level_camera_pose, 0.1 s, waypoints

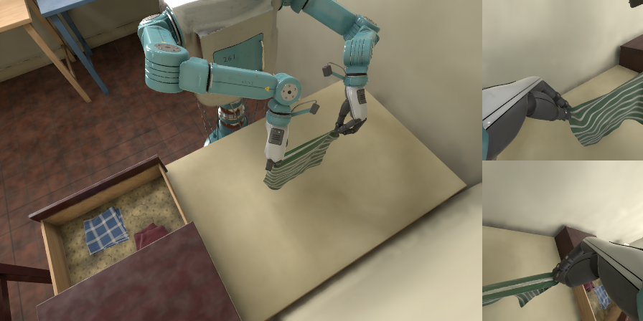R 75 689 351, 1 100 0, -28 1 -96, 0, tips 15 39 125, 23 44 124, 4 51 125. L 278 688 463, -30 94 -16, -48 -1 88, 0, tips 14 -43 125, 23 -50 126, 3 -51 126. Base. Camera 1005, -3 89 46, 100 3 0
R519672338501600500472501404000t500500500i500500500m500500500 L569672366470594484452499588000t500500500i500500500m500500500 B500500500

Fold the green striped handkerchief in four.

R518672338500600500472500404000t502517494i497492497m501495498 L570672366470594483451500587000t503480493i497514494m501507496
